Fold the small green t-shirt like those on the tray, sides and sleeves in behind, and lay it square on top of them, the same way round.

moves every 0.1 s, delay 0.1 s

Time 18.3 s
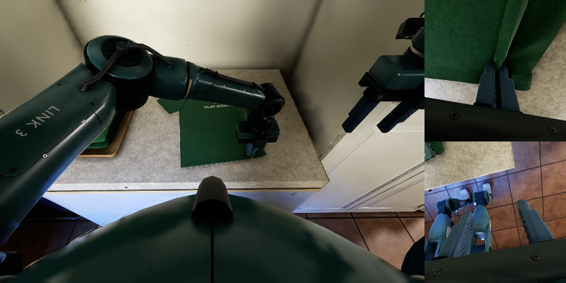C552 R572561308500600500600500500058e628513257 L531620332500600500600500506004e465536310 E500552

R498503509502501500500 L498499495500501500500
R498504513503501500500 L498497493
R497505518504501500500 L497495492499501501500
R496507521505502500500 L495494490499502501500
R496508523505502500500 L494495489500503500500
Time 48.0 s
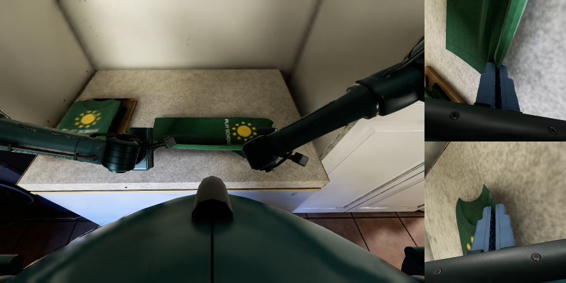C552 R548614337543568560500566425004e584531309 L452616337499575567501567425004e387539291 E500552

L500500499
hold
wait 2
R500499501 L500499501
R500497502 L500497503
R500494505 L500494505
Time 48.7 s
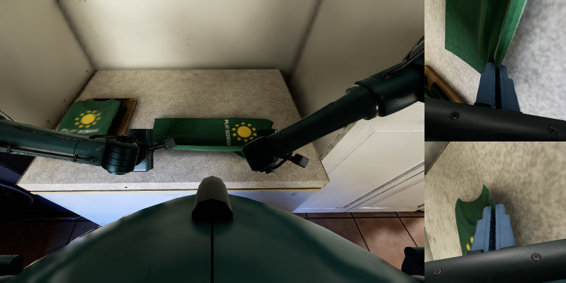C552 R548615336543568560500566425004e584531309 L452616336499575567501567425004e387539290 E500552

R500492507499500501500 L500492507499500500500
R500489510e503487498 L500489509
R500486512499500500500 L500486511499500500500
R500486512498500499500 L500486512498500500500
R500486512498500500500 L500486512498500501500
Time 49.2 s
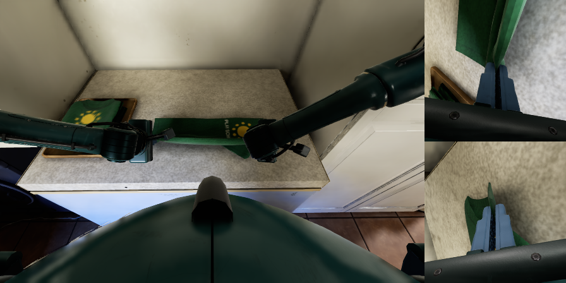C552 R547609341542569559500565424004e585526308 L452611341499576565501565424004e387536290 E500552

R501486512498500500500 L500485512498500501500
R501486511498500500500 L500485511497500500500
R500485512498500500500 L500485511497500500500e502486501
R500485512497500500500 L500485512498500500500e502487501
R500486512497500500500 L500486512498500500500e502488501
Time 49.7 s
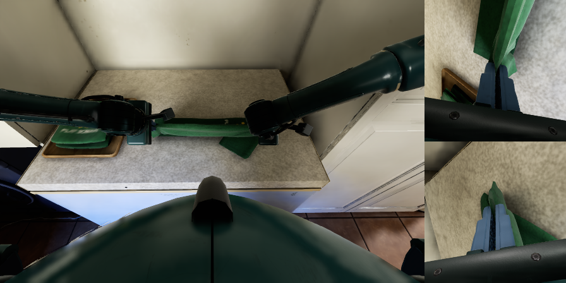C552 R548601347542572555500561421004e587521306 L452603347499579561500561421004e388529291 E500552

R500486512498500500500 L500486511497500500500
R500486512498500500500 L500485511497500500500
R501486512497500500500 L500485511497500500500
R501485512497500500500 L500486512497500500500
R500485512497500500500 L500486512497500500500
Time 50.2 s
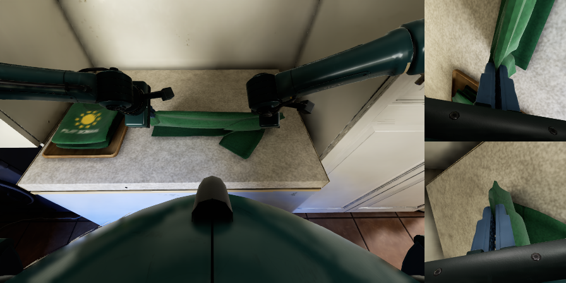C552 R548594354542575551500557417004e587516305 L452595354499582557500557418004e389524292 E500552

R500486512498500500500 L500485512497500500500
R500486512498500500500 L500486511497500500500
R500486512497500500500 L500486511498500500500
R500486512497500500500 L499486512498500500500
R500487512 L499486512498500500500
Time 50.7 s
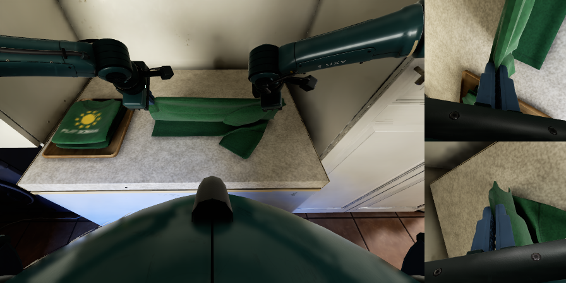C552 R548586360542578547500552415004e587513304 L452587360500585553501553415004e391520293 E500552

R501488512499500500500 L500487512
R501489511499500500500 L501489511499500501500
R500491509499500500500 L500491509
R500494507 L499494506499500500500
R500496504 L500497504
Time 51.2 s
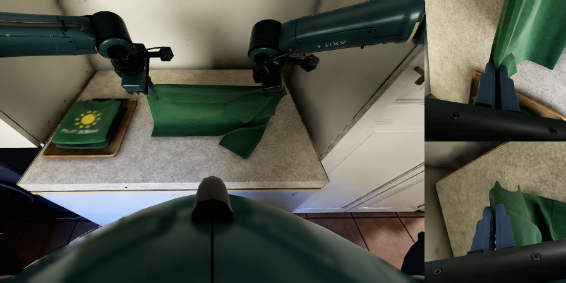C552 R548580366542579545500550413004e586511304 L452581366499586550500550414004e394517294 E500552

L500498502
hold
hold
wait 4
R500501499 L500501499
R500502498 L500502498
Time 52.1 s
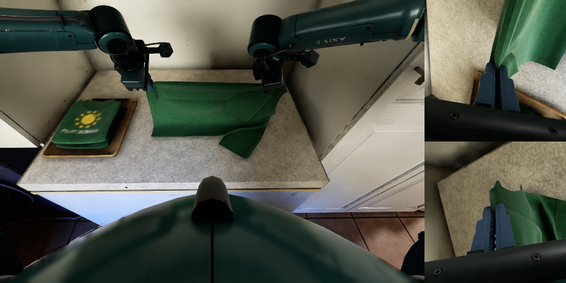C552 R548579367542579545500550413004e585511304 L452580367499587550500550413004e394517295 E500552

R500503497 L500503497e499497498
R500504495 L500504495501500500500
R500505493 L500505493
R500506491501500500500 L500507491501500500500
R500508489 L500509490
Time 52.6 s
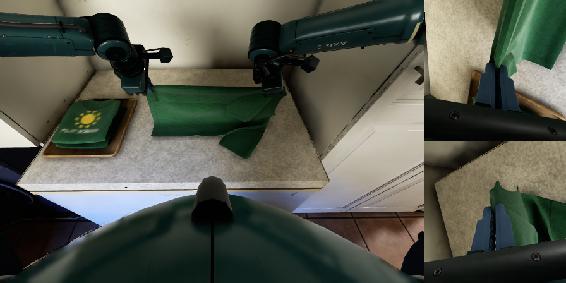C552 R547581365542579545500550413004e586512304 L452582364499586551500551414004e394517294 E500552

R500510489501500500500 L499509489501500500500
R500510489502501500500 L499510489
R500510489 L500511489501500500500
R500510489501500500500e501500500 L500511489502500500500
R500511489501500500500 L500511489
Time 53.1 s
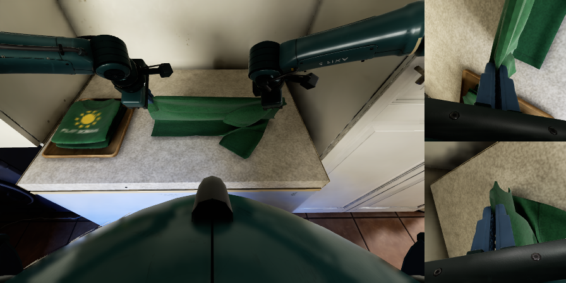C552 R548586359542577547500552415004e587513304 L452587358500585553501553415004e391519292 E500552

R500511489502500500500 L500511490502500501500
R500512490502500500500 L500511490
R500511490502500500500 L500511490501500500500
R500511490 L499511490502500500500
R500511490501500500500 L499512490502500500500
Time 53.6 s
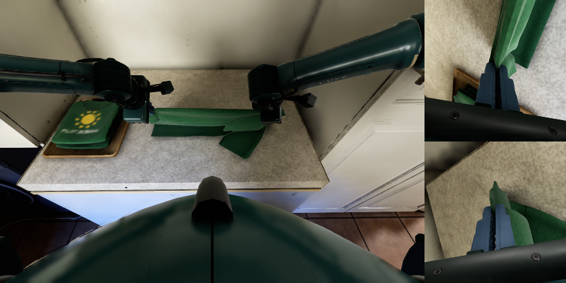C552 R548592353542576550500555417004e588515304 L452594353499583555501555417004e389522291 E500552

R500511489502500500500 L500512490502501500500
R500511489502500500500 L501511491502501500500
R500511490502500500500 L500511490502500500500
R500511490502500500500 L500511490502500500500
R500511490502501500500 L500511490502500500500
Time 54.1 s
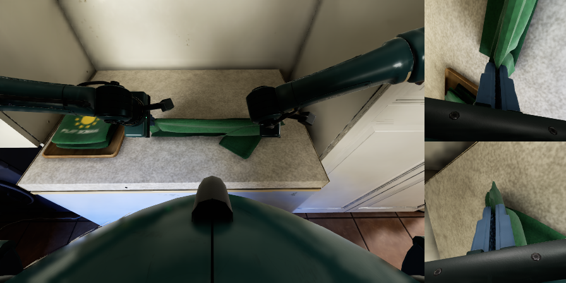C552 R548599347542574553500558418004e588518305 L452600347499581559500559419004e388526291 E500552

R500511490502501500500 L500511490502500500500
R500511490502500500500 L500511490502500500500
R500511490503500500500 L500511490502500500500e499504500
R500511489503500500500 L500511490503500500500
R500511489502500500500e495505503 L500511490503500500500
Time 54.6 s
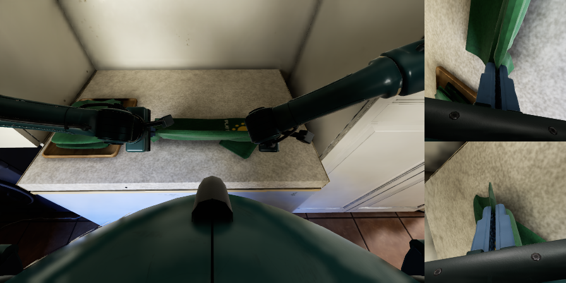C552 R548605342542571556500562421004e587522307 L452606342500579562500562421004e387530290 E500552

R500510490502500500500 L500511490503500500500
R500510490503500500500 L500511490503500500500
R500511489503500500500 L500511490502500501500
R500510489 L500510489502500501500
R500510489502500500500 L500510489502500500500
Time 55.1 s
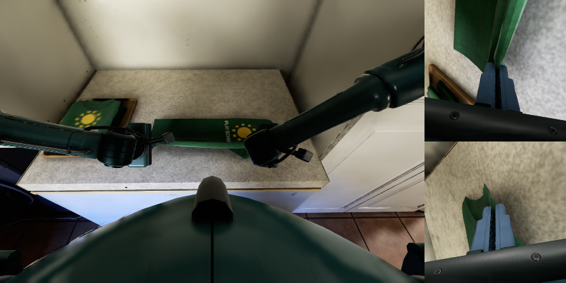C552 R547610336542569559500565424004e585527308 L452612336499576565500565424004e387535290 E500552

R500509490 L499509489
R500507490 L500507490
R500505492 L500505492
R500504494 L500504494e497507497
R500502495 L500503496e497509496
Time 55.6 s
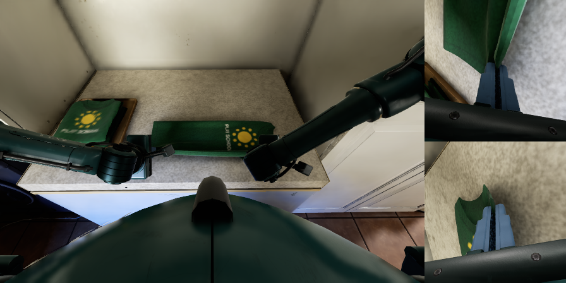C552 R548614331542568560500566425004e583531309 L452616331499575566501566425004e386540290 E500552

R500501497 L500501497501501500500e498507496
Le498504497
L500500500
hold
R500500500
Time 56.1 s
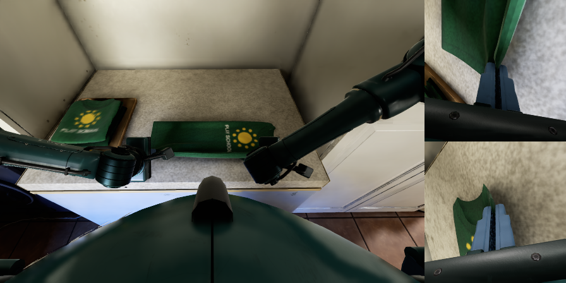C552 R548614330542568560500566425004e583531309 L452616330500574567500567426004e385542288 E500552

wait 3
R500499500500501500521 L500499500500500500521
R500498499
L500498499
R500498499
R500498498 L500499498
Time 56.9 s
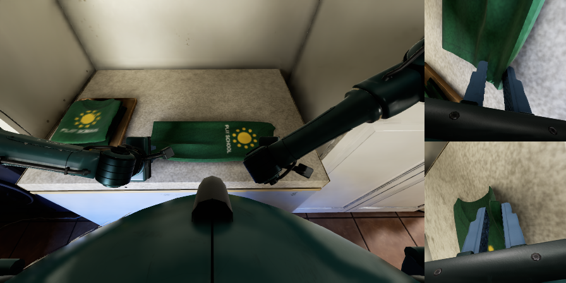C552 R548614329542568560500566425023e583531309 L452616329500574567500567426025e385542288 E500552

R500499497 L500499497
R500498495 L500498494
R500497493 L500497492
R500495491 L500495491
R500493491 L500493491
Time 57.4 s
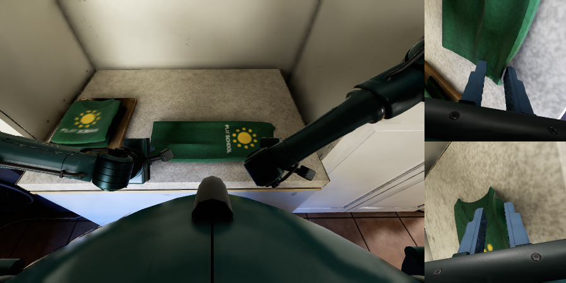C552 R548613327542568560500566425025e583531309 L452614327500574567500567426025e384542287 E500552

R500490490 L500491490
R500489491500499500500 L500489491
R499490494498499501500 L500490494498499500500
R499491498496498502500 L501491497495499500500
R498487500492497502500 L502488499491498500500
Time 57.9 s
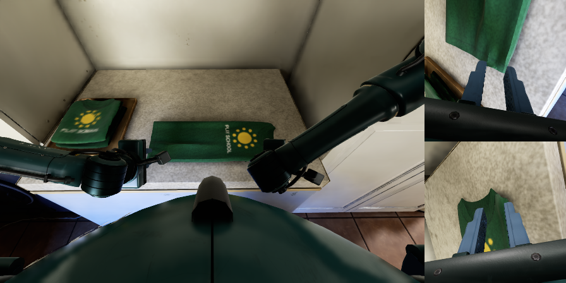C552 R547608322541569559500565424025e585528308 L452610322499575566500566425025e383540286 E500552

R498483500489495503500 L503484499489498500500
R498482500488494503500 L504483498488497500500
R498484500488493503500e517478486 L504483498488495499500
R497485501490491501500e513481488 L503484499489492498500
R498485501492489499500 L502485500490490498500
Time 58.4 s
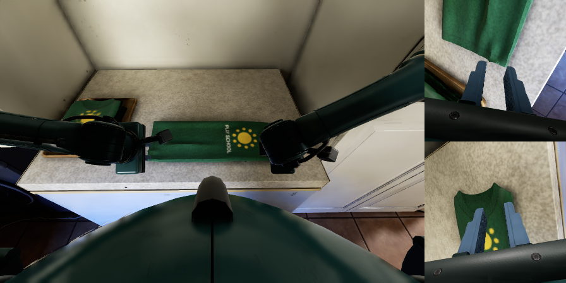C552 R546600322532582548505549413025e594518302 L454601322497587550505550414025e384532287 E500552

R499486502493489498500 L502486502490489498500
R499487503493489498500 L502486503490489498500
R499488503493489499500 L502487505490489498500e507489506
R499489503493489499500 L502488506490488497500e506491505
R500491503493489498500 L502489506491488497500e505492504
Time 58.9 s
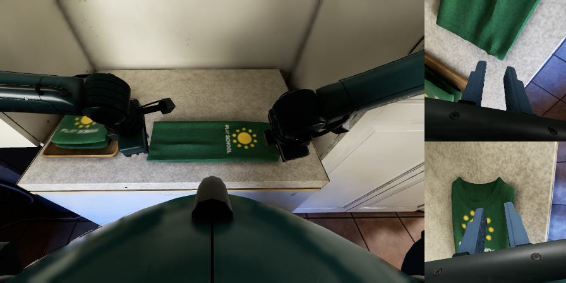C552 R545592323525587542524536410025e600511296 L455594323492595531525532409025e387526290 E500552

R500492503493489498500 L501491506491490498500
R500494502495492499500 L501493506493493499500
R500497501497495499500 L502495504496495499500
R500499500
L500500500500499500500
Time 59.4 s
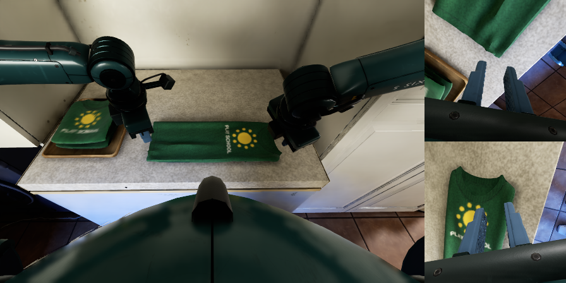C552 R545589324521591536540526412025e602509293 L456589326492598516541518411025e390524293 E500552

hold
L500500500
R500500500500499500533 L500500501500500500533
R498500500500498500500 L501500503500499500500
R496501500499497499500 L504500506499497499500
R491501500499494498500 L508501511499493499500
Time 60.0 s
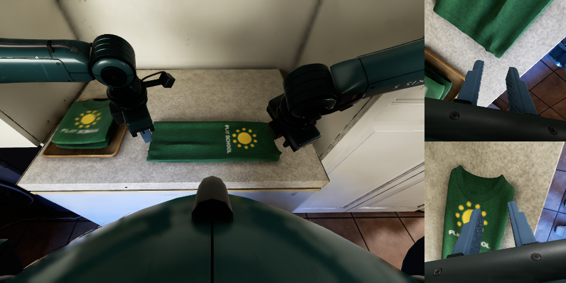C552 R545588324520591536542525413038e602509293 L456589326492598516543517411035e391524293 E500552

R487502501499491498500 L511501516499490499500
R484503501499488497500 L515502520499488498500
R483504501498486496500 L518503522498486498500
R481504501498485496500 L518504522498485498500
R481505500498485497500 L519505521499485498500
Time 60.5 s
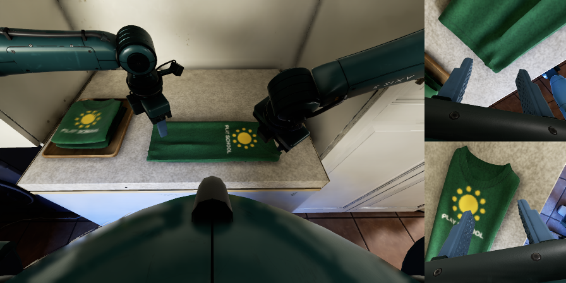C552 R538590325519591537559520422058e596508298 L463590335492599511560513421058e399525300 E500552

R481506500498486497500e483498509 L519506520499485498500
R481507501498486496500 L520506520499486498500
R480507501499485496500 L520506518499486498500
R480508501499485497500 L520507516499485498500
R481508501498486497500 L521507516499485498500e524505509
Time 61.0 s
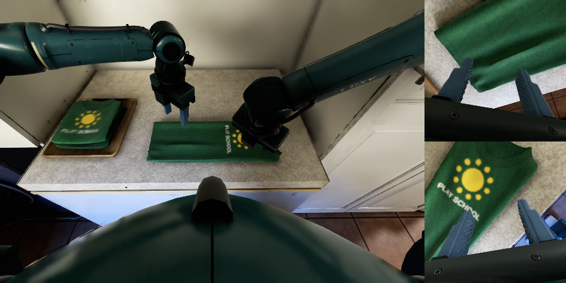C552 R527593325515591539580513441058e586508303 L474594346493600505580508441058e413528307 E500552

R481508501498486497500 L522508515499486498500e525504508
R480509502499485497500 L522509514499486498500
R480510502500485498500 L521511513500485498500
R480511502500485498500 L522513513501485498500
R480513502500485498500 L523515513501485498500
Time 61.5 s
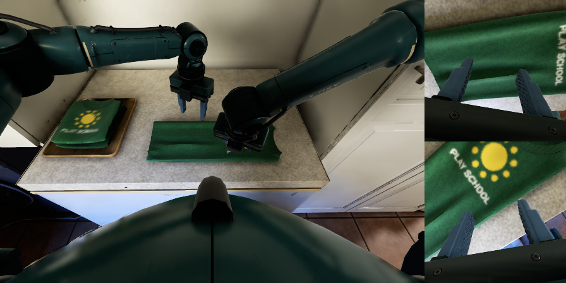C552 R516598326509591540593506465058e577511307 L485598354496600501594504466058e427531312 E500552

R479514502500485498500 L523516512500486498500
R480515502500486497500 L522517511500486498500
R482514502500487498500 L521517509501487499500
R485512502500489499500 L518514507501489499500
R489508501500492499500 L513510505500492499500
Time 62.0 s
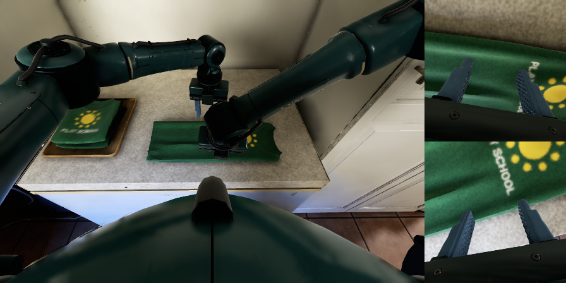C552 R505606327502591541600501492058e568516310 L498607361499600500600501492058e442539313 E500552

R493505501501495499500 L508506503500496499500
hold
R499501500 L501501500501499500500
hold
hold
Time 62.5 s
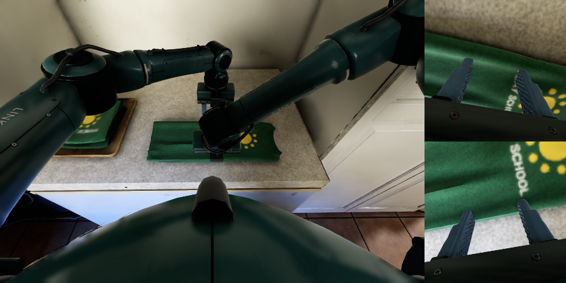C552 R502608328500591542600500500058e565517311 L502611362500600500600500501058e447541313 E500552

hold
R500502500 L499501500
R499504500 L498504500
R498506500 L498506500
R498506501 L499505499
R499505501 L499505499
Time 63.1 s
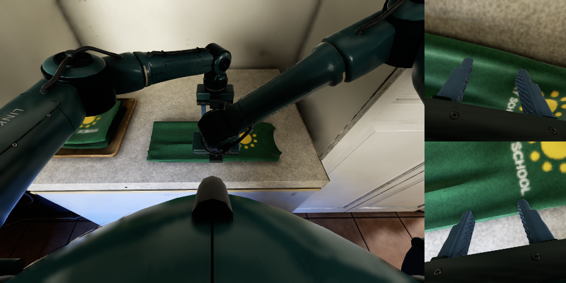C552 R501610327500591542600500500058e564519312 L501612362500600500600500501058e446542313 E500552

R499505501 L499505500e499499499
R499505500 L498505500
R499505500 L499505500
R499505500 L499506500
R499505500 L500505500
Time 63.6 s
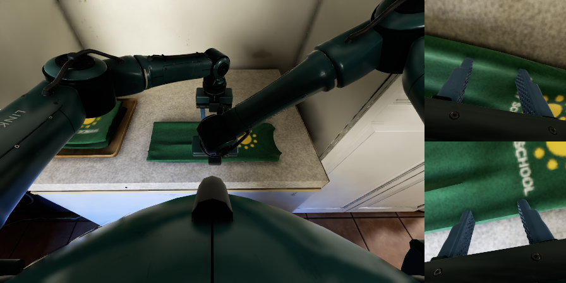C552 R501613328500591542600500500058e563521312 L500615362499600500600501501058e446543313 E500552

R500506500 L500505500
R500506500 L500505500
R500505500 L500505500
R500505500 L500506500
R500506500 L500506500
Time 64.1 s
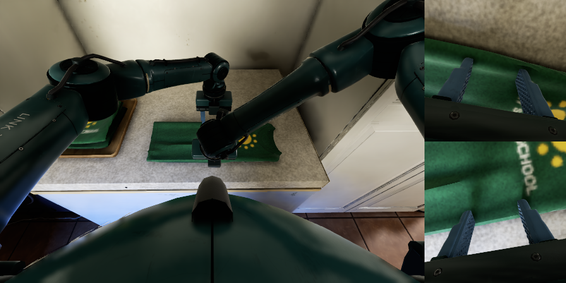C552 R500616328500591542600500500058e562523313 L500618362500600500600500501058e447545313 E500552

R500506500 L500506500
R500505500 L500506500
R500505500499500500500e497501500 L500505500
R500500500500500500500 L500500500
hold
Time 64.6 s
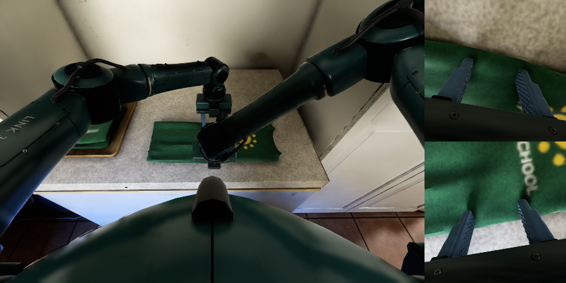C552 R500618328500591542600500500058e561524313 L500620362500600500600500501058e447546313 E500552

hold
hold
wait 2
R500501500499500500500
L500502500
R500502501 L500503500
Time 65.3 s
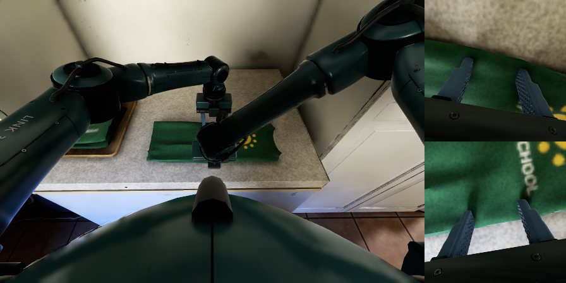C552 R500618328500591542600500500058e561524313 L500620362500600500600500501058e447546313 E500552

hold
R500502501 L500503500
R500503501 L500504500
hold
hold
L500504500
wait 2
R500503501500500500490 L500504500499501500490
R500503501500500500490 L500504500499501500490
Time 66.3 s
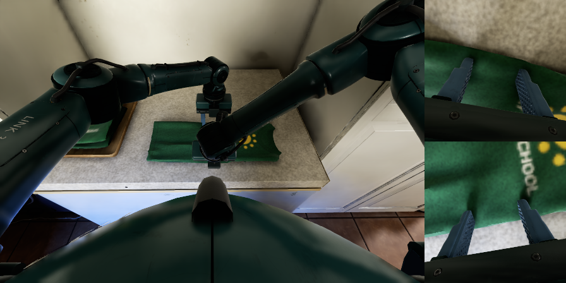C552 R500618328500591542600500500058e561524313 L500620362500600500600500501058e447546313 E500552

R501504501499500500490 L500504500500500501490
R501503501499500501490 L499504500500500501490
R500503501500500501490 L499504500500500501490
R500504501500500500491 L499504500500500500490
hold
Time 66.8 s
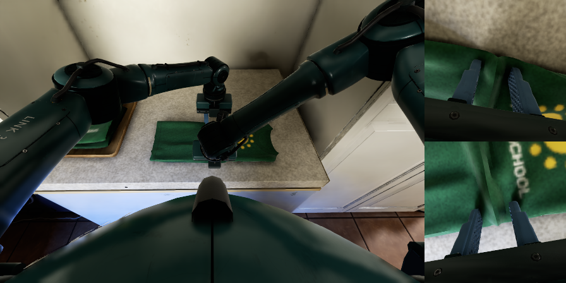C552 R500618329499591542600501500032e561524313 L501620362500600500600500500033e447546313 E500552

R500503500
hold
R500504501
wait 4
R500503500499500500490 L499505501500500501490
R500504500499500500490 L499505501500500501490
R500504501500500500490 L499504500499500501490
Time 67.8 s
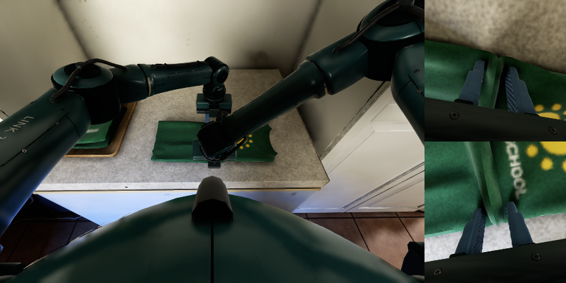C552 R500618328500591542600500500025e561524313 L501620362500600500600500500026e447546313 E500552

R501504501500500500490 L499504500499499500490
R501504501500500500491 L499504500500499500491
R501503500499500500495 L499505500500500500495
R500504500499500500495 L499504500500500500495
R500504501 L499504500
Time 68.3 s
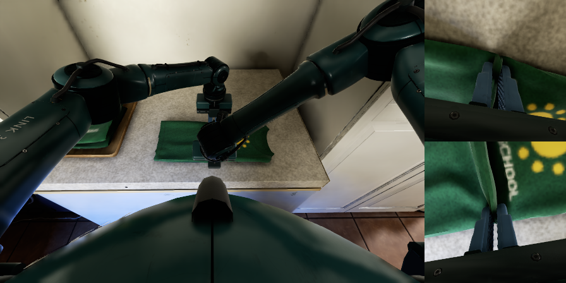C552 R500618328500591542600500500006e561524313 L501620362500600500600500501009e447546313 E500552

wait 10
R501502500
R501501500 L499503500
R500499501 L499500500
R500496501 L499497500
R500493501 L500494500
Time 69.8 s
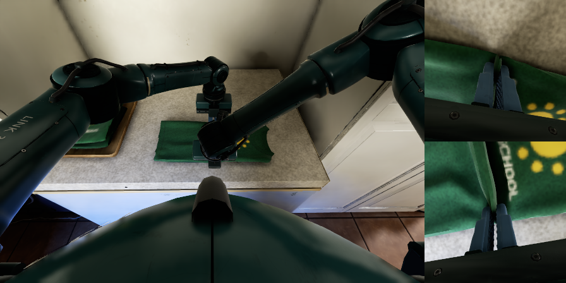C552 R500618328500591541600500500006e562524313 L500620362500600500600500501007e446546313 E500552

R500490500 L500490500
R500488500501500500500 L500488500499501501500
R500486500 L500486501
R501485500 L500484501
R501483500 L499482500
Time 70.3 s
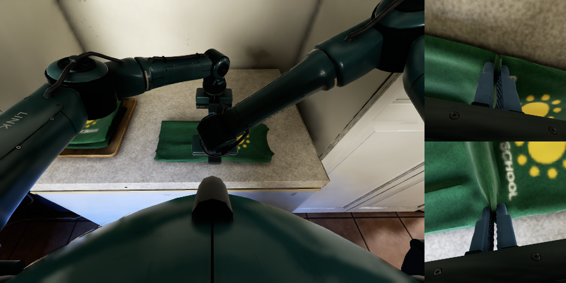C552 R500612328499591542600500500006e563520312 L500614362499600499600501500007e446543313 E500552

R500480500 L500480499
R500479500 L500478500
R500478501 L500478500e499484501
R500477501 L500478500e498485500
R500477500 L500477500
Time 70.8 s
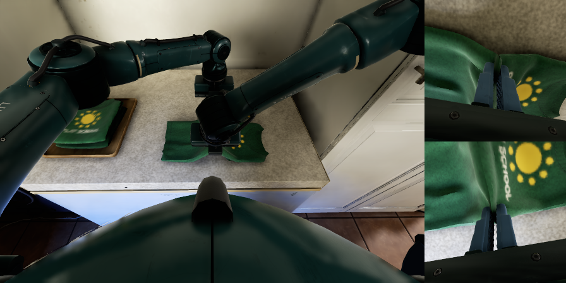C552 R501601328499591542600500500006e566513310 L500603362499600499600501500007e444537314 E500552

R500477500500500499500 L500477500
R500477500 L501477500
R500477500 L500477500
R500476501 L500477500
R500476501500500499500 L500476500500500499500
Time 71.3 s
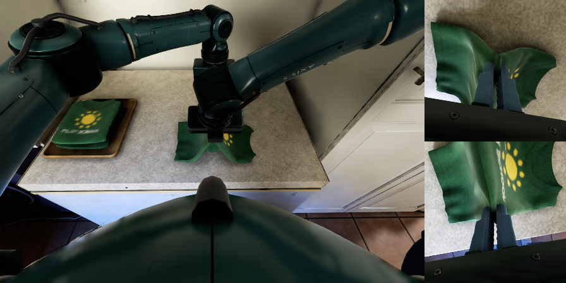C552 R501589328500591542600500500006e568505307 L500591362499600499600501500007e444531313 E500552

R500475501 L500475500500499499500
R500475500500499499500 L500475500500499499500
R501476501500499498500 L500475500500499499500e500485498
R501477501e501487492 L499477500500499499500
R501480501501499498500 L499480501500499498500
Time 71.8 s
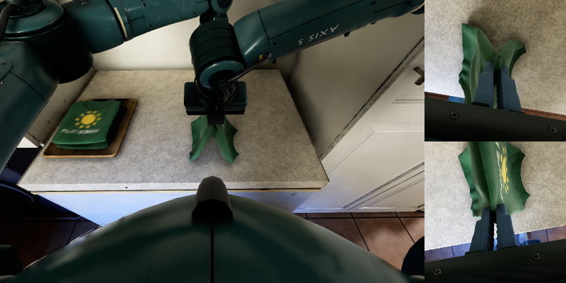C552 R501575328501591542600498502006e571499303 L500577362501600499600499501007e443524313 E500552

R500482501501498497500 L500483502500498497500
R501485503501495495500 L499485503500495495500
R503487505501492493500 L497486504501492494500
R504487507501491493500 L495487505502491493500
R505488508501491493500 L495488507501491492500
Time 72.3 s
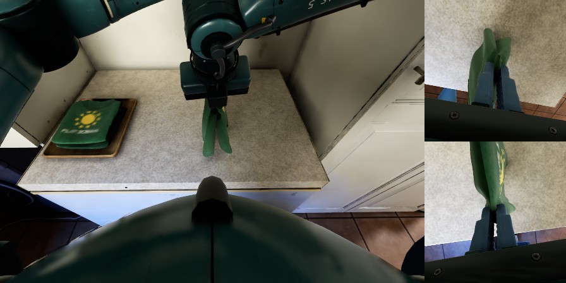C552 R501565330505590543599490509006e571494300 L499567363508600501599492509007e440520312 E500552

R505490510501491493500 L494490508501491492500
R505491511502491492500 L493491508501491493500
R506492511502491492500 L493492508501491493500
R505493510502491493500 L494493507502491492500
R505494510502491493500 L494495507503491493500
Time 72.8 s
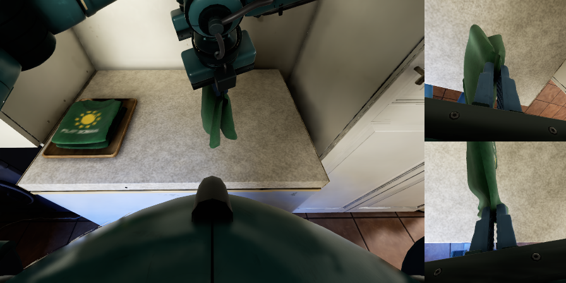C552 R504559335510588547594476525006e572492299 L496561367522597506594478525007e433520312 E500552

R504495510503491493500 L494496507503491494500
R504495510504491494500 L495496507503491493500
R504496511504491494500 L495495507504491493500e483500496
R504496511504491494500 L495495506504491494500e485498496
R504496511504491494500 L495496506504491494500e485500496
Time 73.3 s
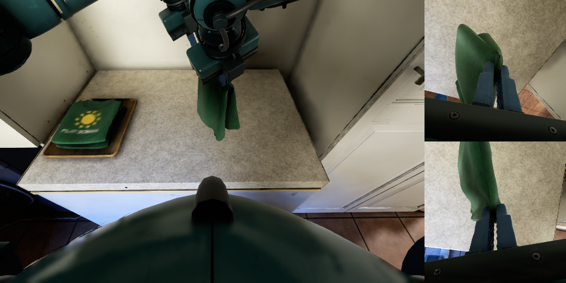C552 R507557341511584553584464539006e572491298 L493559371532593516585464539007e423521310 E500552

R504496511504491494500 L495497506504491494500e485502496
R504497512504491494500 L494497507504491493500e485503496
R504497512504491493500 L495497507504491493500
R504497512504491493500 L495497506504491494500
R503497512504491494500 L496497506503491494500
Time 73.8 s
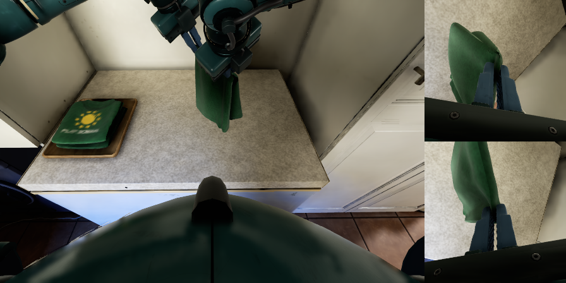C552 R509555347511578561572451549006e574491298 L490557375539587529572451549007e416522308 E500552

R503498512504490494500 L496497506504491494500
R504499512504490494500 L496498506504491494500
R504499512504491495500 L496499506504491494500
R503499513505491495500 L497499506505491495500
R502499513506491496500 L496499506506490496500
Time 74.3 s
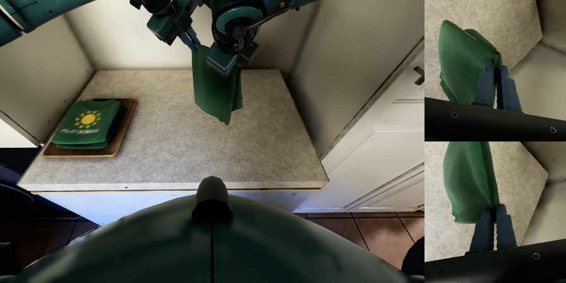C552 R511554354508572569556440557006e576491297 L488556378542580542557440557007e410523306 E500552

R502499513506491497500 L496499506506490496500
R503499513506490497500 L496499506506491496500
R503499513506490496500e507501497 L496499506506491496500
R502499514506491496500e506501498 L497499506506490496500e496497497
R502499514506491496500e507503499 L496499505506490496500
